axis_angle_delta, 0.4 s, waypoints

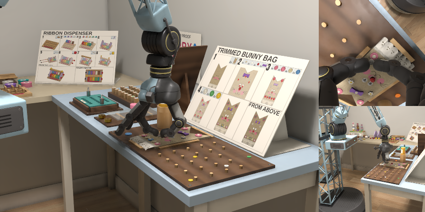R 553 -147 37, -1 2 -100, -47 88 2, 5, tips 0 -16 158, 30 115 165, 0 12 160, -30 115 165. Base. Camera -202 -1001 426, 64 72 -26, 75 -66 0

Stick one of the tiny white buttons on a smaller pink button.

position: -0.3 0.6 -1.3; rotation: 0.77 0.40 0.49 0.7; gripper: 0.2; thumb: 0.0 0.0 0.0; index: 0.0 0.0 0.0; middle: 0.0 -0.1 0.0; ring: 0.0 0.1 0.0
base: 0.0 0.0 0.0
